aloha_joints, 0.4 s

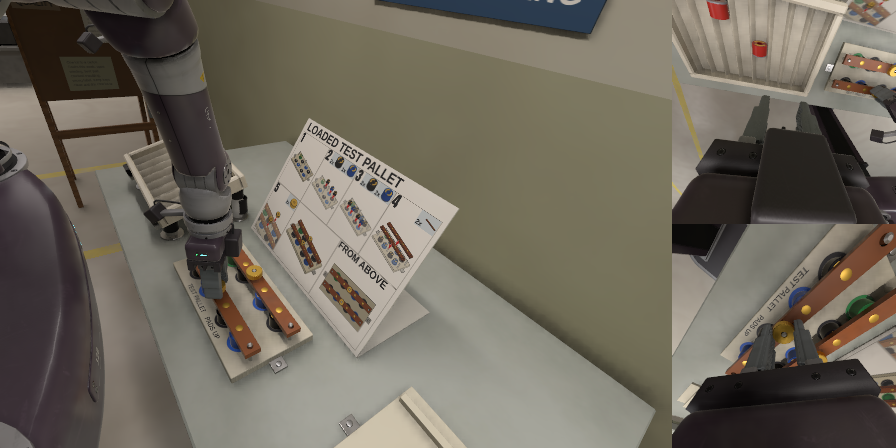R joints -53 44 36 79 1 23 87, 305 135 65, -1 -1 -100, 57 82 -1, 29. L joints 44 6 37 94 0 42 -44, 321 442 265, 1 0 -100, 0 -100 0, 40. Torso joints 853. Base. Camera 183 -302 514, 54 62 -57, 80 -59 11
[0.770, 0.109, 0.650, 1.641, 0.005, 0.736, -0.771, 0.43, -0.921, 0.763, 0.621, 1.372, 0.010, 0.393, 1.521, 0.31, 0.853, 0.000, 0.000, 0.000]

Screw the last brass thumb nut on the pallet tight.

[0.770, 0.110, 0.650, 1.640, 0.005, 0.737, -0.771, 0.43, -0.921, 0.764, 0.620, 1.370, 0.011, 0.396, 1.539, 0.64, 0.853, 0.000, 0.000, 0.000]
